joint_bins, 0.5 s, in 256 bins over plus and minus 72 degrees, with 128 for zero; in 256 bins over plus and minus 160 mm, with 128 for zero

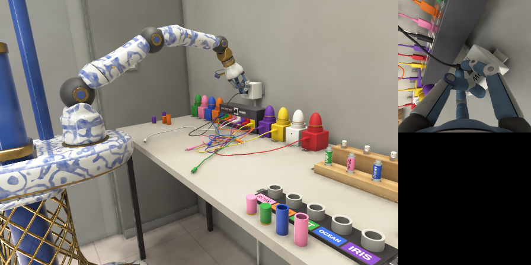R joints -3 55 1 47 -3 50 5, 801 35 183, 49 -1 -87, 87 0 49, 18, tips 0 28 103, 11 -6 142, -9 -6 142. Torso joints 553. Base. Camera -63 -1060 360, 47 85 -26, 86 -50 -7

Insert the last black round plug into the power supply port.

128 129 128 126 128 129 128 34 128 128 128 128 128 128 128 128 128 128 128 128 128
